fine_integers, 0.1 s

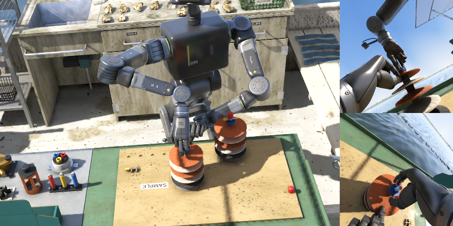R 492 -258 208, -1 0 -100, 89 -46 0, 46, tips 15 16 124, 24 77 125, 6 77 126, -10 41 62, -22 39 57. L 438 -223 172, 81 -54 -21, -17 12 -98, 0, tips 15 -40 124, 17 -53 125, 7 -45 63, -10 -43 56, -22 -42 51. Base. Camera 1807 -693 1538, -74 22 -64, 34 94 -8
49169,-25828,20769,26877,16252,-129,4642,1505,1579,12387,2384,7696,12497,590,7746,12558,-1019,4063,6227,-2151,3941,5706,43846,-22310,17219,-9713,18209,-14774,0,1514,-3970,12369,1653,-5256,12493,659,-4477,6288,-1048,-4256,5582,-2194,-4159,5113,0,0,0

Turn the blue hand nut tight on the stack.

49246,-25865,20744,22468,21991,-52,4577,1513,1601,12392,2381,7703,12494,587,7734,12563,-1020,4070,6405,-2166,3936,5897,43803,-22336,17028,-9735,18309,-14695,0,1817,-7005,10851,2445,-1802,10304,657,-4480,6281,-1071,-4283,5550,-2151,-4155,5110,2,-8,-5
